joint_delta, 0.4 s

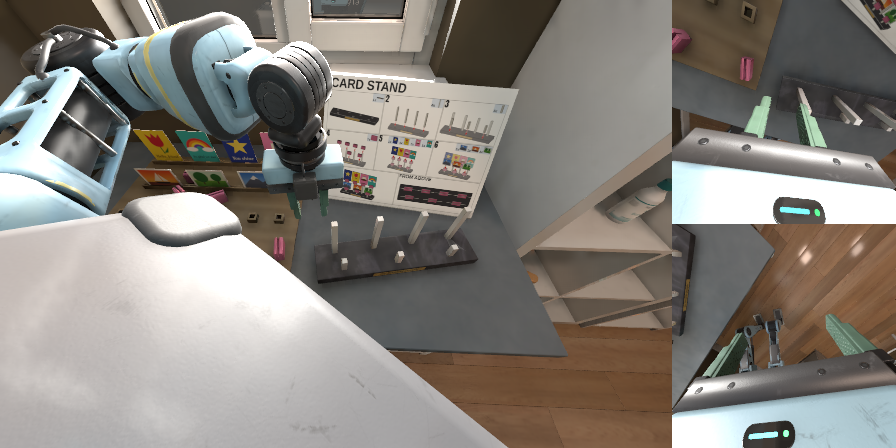R joints 141 62 -78 126 -65 107 -111, 375 -270 287, 1 1 -100, -1 -100 -1, 110. L joints 127 61 -87 136 98 -95 120, 371 245 163, 2 1 -100, 71 -71 0, 37. Torso joints 351. Base. Head 38 54. Camera 191 45 482, 46 36 -81, 61 -79 0

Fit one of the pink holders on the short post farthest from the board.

L409667478497486568320503 B500500500
